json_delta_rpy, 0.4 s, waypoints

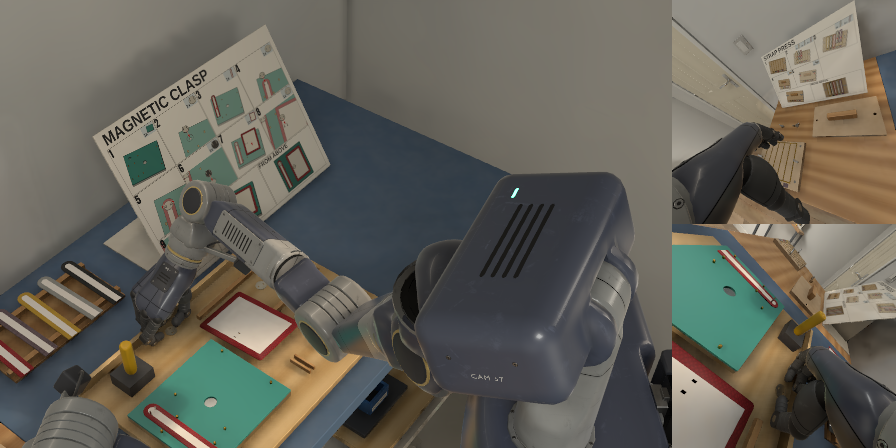R 477 -547 8, 10 -7 -99, 60 80 0, 11, tips 17 29 106, 17 66 107, 6 43 74, -10 41 66, -21 39 59. L 547 -42 267, 0 0 -100, -100 0 0, 96, tips 15 12 123, 21 -106 124, 4 -106 125, -13 -107 122, -28 -104 102. Base. Camera 206 420 1167, 0 -73 -69, -100 0 0

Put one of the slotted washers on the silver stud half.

{"right": {"position": {"x": -1.4, "y": -1.0, "z": -3.1}, "rotation": {"roll": -0.1, "pitch": 0.3, "yaw": -0.1}, "grip": 0.06, "thumb": {"thumb_x": 0.5, "thumb_y": 3.2, "thumb_z": 0.0}, "index": {"index_x": 0.6, "index_y": -5.4, "index_z": 0.7}, "middle": {"middle_x": 0.0, "middle_y": 0.1, "middle_z": 0.2}, "ring": {"ring_x": 0.0, "ring_y": 0.2, "ring_z": -0.4}, "little": {"little_x": 0.3, "little_y": 0.0, "little_z": 0.1}}, "left": {"position": {"x": 0.1, "y": -0.6, "z": 0.1}}}
